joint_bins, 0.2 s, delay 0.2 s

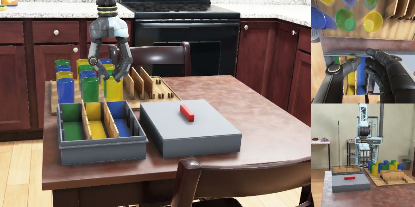R joints -3 40 7 102 -7 35 -9, 737 107 912, 5 2 -100, 92 40 6, 10, tips 0 -17 176, 30 16 178, 0 16 178, -30 15 178. Torso joints 534. Camera 1056 -1081 1247, -14 93 -33, 99 16 3

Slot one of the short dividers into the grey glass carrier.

114 136 128 111 129 140 139 16 128 128 128 128 128 128 128 128 128 128 128 128 128
